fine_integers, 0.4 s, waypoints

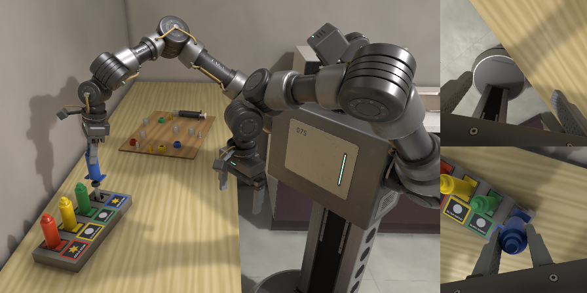R 578 -498 189, 21 -4 -98, -21 -98 -1, 33. L 385 -45 214, 0 0 -100, 0 -100 0, 110. Base. Camera 868 440 742, -57 -66 -49, -76 65 1
57828,-49847,18950,30899,-3223,3346,3350,38457,-4540,21428,-31408,-1,1,11000,0,0,0

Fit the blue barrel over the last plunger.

58127,-49624,18950,30918,-3019,3378,37,38409,-4514,21409,-31412,-1,4,11000,3,1,3
